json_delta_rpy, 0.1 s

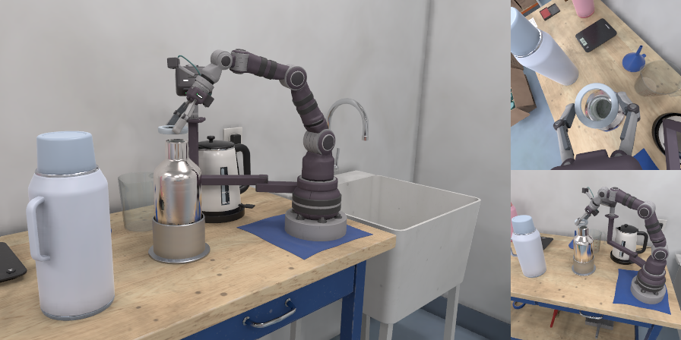R 194 -342 309, 27 -54 -80, -90 -44 0, 67. Camera 1220 -70 458, -97 -8 -23, -8 100 1

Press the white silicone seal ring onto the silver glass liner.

{"arm": {"position": {"x": -1.4, "y": 0.1, "z": -0.4}, "grip": 0.54}}
